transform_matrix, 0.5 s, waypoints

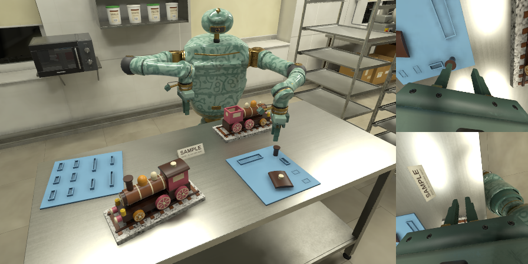R 435 -193 149, 0 -1 -100, -94 -34 0, 16. L 617 205 97, -1 0 -100, -98 18 1, 46. Base. Camera 1574 -209 719, -85 6 -52, 7 100 -1
right matrix: 0.341 -0.940 0.004 0.435 -0.940 -0.341 -0.006 -0.193 0.007 -0.002 -1.000 0.149; gripper: 0.016
left matrix: -0.176 -0.984 -0.013 0.617 -0.984 0.176 -0.002 0.205 0.005 0.013 -1.000 0.097; gripper: 0.046
base: 0.000 0.000 0.000

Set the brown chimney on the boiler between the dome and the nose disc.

right matrix: 0.341 -0.940 0.004 0.435 -0.940 -0.341 -0.006 -0.193 0.007 -0.001 -1.000 0.149
left matrix: -0.177 -0.984 0.001 0.646 -0.984 0.177 0.001 0.210 -0.001 -0.001 -1.000 0.067
